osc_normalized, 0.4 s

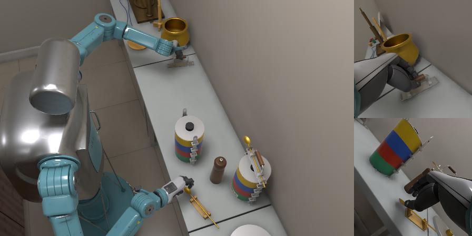R 464 -192 62, 43 15 -89, 78 44 45, 22, tips 15 28 125, 21 65 125, 4 65 125. L 566 520 66, 42 0 -91, 0 -100 0, 9, tips 16 -34 124, 21 -58 125, 4 -58 125. Base. Camera 355 -643 1247, 9 55 -83, 99 -15 1

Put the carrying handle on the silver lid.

[0.000, 0.000, 0.000, 0.000, 0.000, 0.000, 0.54, 0.000, 0.000, 0.000, 0.000, 0.000, 0.000, 0.000, 0.000, 0.000, -0.001, -0.004, 0.076, 0.000, -0.001, -0.007, 1.00, 0.000, 0.000, 0.000, -0.002, 0.013, -0.005, 0.005, 0.010, -0.002, 0.000, 0.000, 0.000]
